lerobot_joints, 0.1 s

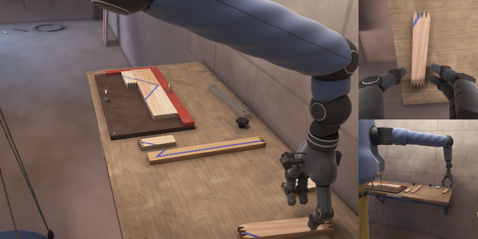R joints 92 62 -119 66 -64 12 22, 760 -774 889, 1 1 -100, 28 96 1, 56, tips 0 -40 176, 15 39 178, -15 39 178. Torso joints 826. Base. Camera 203 -1236 1475, 39 79 -48, 90 -43 2
{"j1.pos": 91.5, "j2.pos": 62.4, "j3.pos": -118.7, "j4.pos": 65.5, "j5.pos": -64.4, "j6.pos": 11.9, "j7.pos": 22.2, "grip.pos": 37, "thumb_x.pos": 0.0, "thumb_y.pos": -40.1, "thumb_z.pos": 176.3, "index_x.pos": 15.2, "index_y.pos": 38.7, "index_z.pos": 178.2, "middle_x.pos": -15.2, "middle_y.pos": 38.6, "middle_z.pos": 178.1, "t1.pos": 825.9, "forward.pos": 0.0, "left.pos": 0.0, "turn_left.pos": 0.0}

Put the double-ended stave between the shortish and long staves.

{"j1.pos": 90.3, "j2.pos": 61.8, "j3.pos": -118.5, "j4.pos": 64.7, "j5.pos": -63.5, "j6.pos": 12.1, "j7.pos": 22.2, "grip.pos": 37, "thumb_x.pos": 0.0, "thumb_y.pos": -39.6, "thumb_z.pos": 176.4, "index_x.pos": 15.2, "index_y.pos": 38.3, "index_z.pos": 177.9, "middle_x.pos": -15.2, "middle_y.pos": 38.6, "middle_z.pos": 177.9, "t1.pos": 825.8, "forward.pos": 0.0, "left.pos": 0.0, "turn_left.pos": 0.0}
